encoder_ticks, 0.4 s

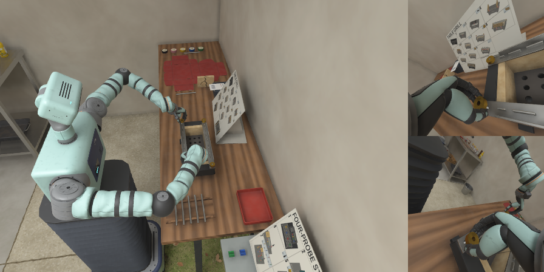R joints 80 24 -76 72 134 -71 -40, 445 68 1005, 0 0 -100, -39 92 0, 20, tips 13 24 104, 20 57 106, 5 56 105. L joints 48 84 -60 117 72 -92 126, 446 408 1004, -1 0 -100, -71 -70 0, 20, tips 13 -23 105, 20 -56 106, 5 -55 105. Torso joints 342. Base. Camera 428 -725 2026, 9 69 -72, 99 -13 0
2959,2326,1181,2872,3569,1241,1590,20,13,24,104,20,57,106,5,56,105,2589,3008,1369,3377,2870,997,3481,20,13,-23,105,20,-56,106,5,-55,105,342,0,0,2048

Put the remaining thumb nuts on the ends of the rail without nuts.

2954,2325,1180,2870,3565,1242,1585,5,14,38,100,18,47,103,5,50,104,2586,3004,1368,3375,2863,1000,3483,6,14,-32,102,19,-50,104,5,-52,104,342,0,0,2048
